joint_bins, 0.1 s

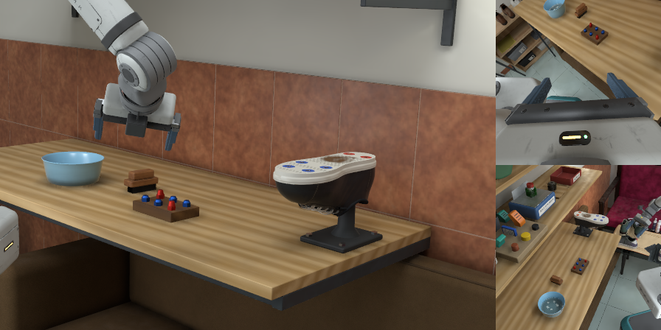R joints 2 9 130 50 71 53, 382 148 239, -21 73 -65, 98 15 -15, 110. Torso joints 476. Base. Camera 615 -1151 478, -3 98 -21, 100 4 4

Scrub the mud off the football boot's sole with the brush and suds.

128 126 129 128 128 128 255 128 136 128 130
